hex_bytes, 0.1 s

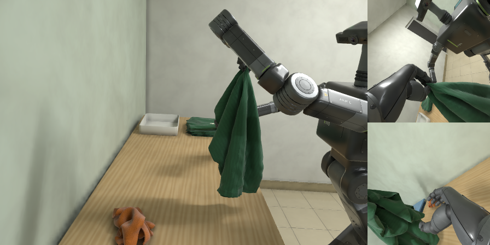R 232 377 1274, -6 3 -100, -100 1 6, 61, tips 15 10 124, 21 86 125, 4 85 125, -12 85 121, -28 86 109. L 230 100 1030, 7 89 45, -83 30 -46, 0, tips 10 -49 120, 22 -55 125, 4 -59 127, -12 -50 122, -27 -53 109. Base. Camera 678, 1 29 96, 100 -5 0

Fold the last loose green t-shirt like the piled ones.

81980180E85C8287EE6B67FF7B67FE8018267FF80081880080080080080080080081B7F18027DF7FE8A2FFF800800800800800800800800800800800800800800800800800800
